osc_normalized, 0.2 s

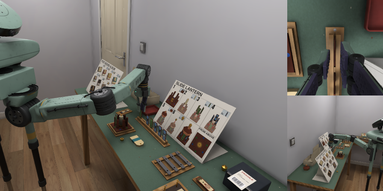R 696 370 907, 0 0 -100, 78 63 0, 16. Base. Camera 829 -654 1438, -11 91 -39, 99 15 6

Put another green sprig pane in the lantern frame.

[0.001, -0.003, 0.001, 0.000, 0.000, 0.000, 1.00, 0.000, 0.000, 0.000]
